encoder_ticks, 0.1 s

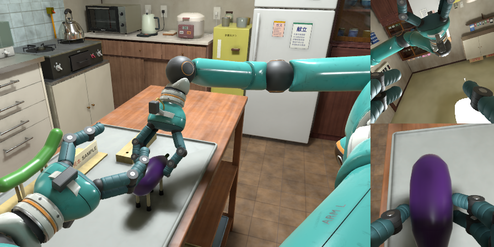R joints 111 11 -57 61 96 -69 50, 484 267 82, -20 61 -77, 95 30 -1, 47, tips 0 -34 145, 12 30 147, -12 30 147. L joints 1 90 14 86 12 84 -38, 431 391 210, 22 -96 16, 89 26 38, 74, tips 0 46 145, 12 -45 146, -12 -45 146. Torso joints 350. Base. Camera 72 643 450, 59 -69 -43, -76 -65 1
3309,2178,1397,2747,3143,1259,2619,47,0,-34,145,12,30,147,-12,30,147,2059,3070,2210,3022,2185,3009,1616,74,0,46,145,12,-45,146,-12,-45,146,350,0,0,2048

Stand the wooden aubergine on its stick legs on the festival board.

3308,2179,1397,2750,3142,1259,2620,52,0,-37,145,12,34,147,-12,33,147,2059,3070,2210,3022,2185,3009,1616,75,0,46,145,12,-47,146,-12,-45,146,350,0,0,2048
